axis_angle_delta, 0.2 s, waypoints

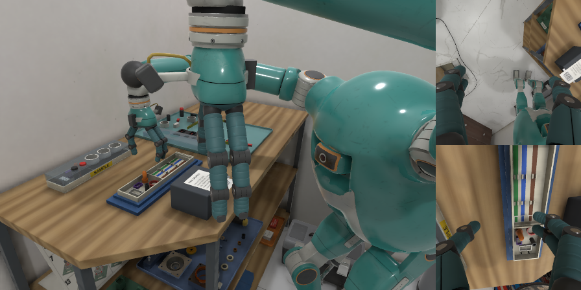R 616 -219 81, -6 5 -100, -75 65 8, 83, tips 0 -54 146, 12 46 146, -12 46 146. L 522 263 289, 0 0 -100, 0 -100 0, 126, tips 0 75 145, 12 -74 147, -12 -74 147. Base. Camera 593 555 462, -22 -88 -42, -97 23 3

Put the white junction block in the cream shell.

right position: -0.9 -2.7 0.0; rotation: -0.52 -0.85 0.10 0.7; gripper: 6.6; thumb: 0.0 0.8 0.0; index: 0.0 -1.3 -1.3; middle: 0.0 -1.2 -1.3
left position: 0.0 0.0 0.0
base: 0.0 0.0 0.0
